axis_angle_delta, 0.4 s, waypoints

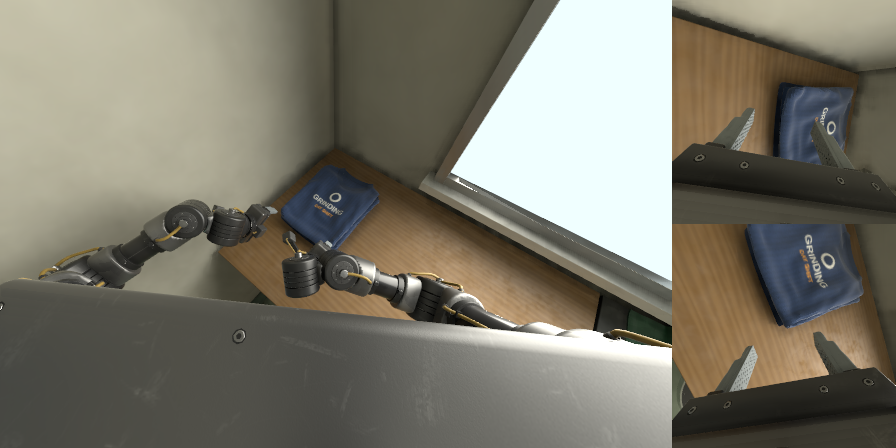R 360 84 185, 55 -4 -84, 66 -59 46, 80. L 467 277 175, 58 -7 -81, 63 -59 50, 80. Base. Head 6 60. Camera 116 7 811, 49 5 -87, 10 -99 0

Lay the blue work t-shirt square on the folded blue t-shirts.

done
